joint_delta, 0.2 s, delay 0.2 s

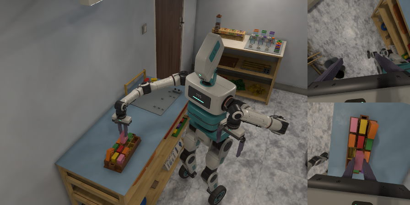R joints 82 27 -69 53 -106 99 -5, 615 -263 166, 1 0 -100, 47 -88 0, 29. L joints 156 75 -122 108 -64 115 -146, 330 400 377, 0 0 -100, 0 -100 0, 128. Torso joints 389. Base. Camera 1267 933 1481, -49 -62 -61, -78 63 -2

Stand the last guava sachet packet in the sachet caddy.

R486500497499497485499498 B500500500
